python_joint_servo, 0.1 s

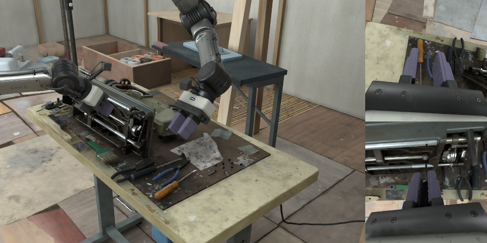R joints -15 16 -66 111 13 -52 141, 81 109 172, -1 68 -74, 99 11 9, 11. L joints 6 43 -42 100 83 -52 -73, 349 175 182, 2 -74 -68, -100 -2 0, 28. Torso joints 630. Camera 1044 -419 640, -68 59 -43, 65 76 1
right.servo_j([-0.264, 0.274, -1.149, 1.931, 0.226, -0.909, 2.470])
right.gripper.move(0.011)
left.servo_j([0.097, 0.757, -0.725, 1.741, 1.456, -0.903, -1.280])
left.gripper.move(0.028)
torso.move(0.630)

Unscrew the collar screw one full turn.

right.servo_j([-0.263, 0.272, -1.149, 1.927, 0.227, -0.908, 2.469])
right.gripper.move(0.000)
